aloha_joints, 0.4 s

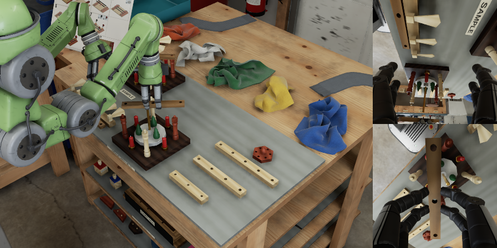R joints -11 -20 84 54 107 162 71, 471 -125 1068, 0 -1 -100, 67 74 -1, 15, tips 19 -16 145, 18 16 145, -18 15 145, -18 -16 146. L joints 10 -12 56 67 156 143 -49, 493 140 1008, 4 -50 -87, 100 9 0, 126, tips 18 74 147, 18 -74 147, -18 -74 147, -18 74 147. Torso joints 825. Base. Camera -177 -999 1885, 51 57 -64, 73 -68 -2
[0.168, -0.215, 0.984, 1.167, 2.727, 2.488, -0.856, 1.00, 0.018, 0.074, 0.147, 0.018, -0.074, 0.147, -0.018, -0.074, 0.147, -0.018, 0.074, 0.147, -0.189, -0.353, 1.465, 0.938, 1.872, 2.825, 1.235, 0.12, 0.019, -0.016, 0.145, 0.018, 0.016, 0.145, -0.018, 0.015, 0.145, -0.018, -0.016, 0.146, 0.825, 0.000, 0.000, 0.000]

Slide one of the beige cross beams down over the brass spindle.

[0.168, -0.212, 0.980, 1.175, 2.720, 2.499, -0.861, 1.00, 0.018, 0.074, 0.147, 0.018, -0.074, 0.147, -0.018, -0.074, 0.147, -0.018, 0.074, 0.147, -0.273, -0.318, 1.446, 0.905, 1.951, 2.747, 1.457, 0.01, 0.019, 0.008, 0.134, 0.018, -0.018, 0.126, -0.018, -0.019, 0.126, -0.018, 0.019, 0.126, 0.823, 0.000, 0.000, 0.000]
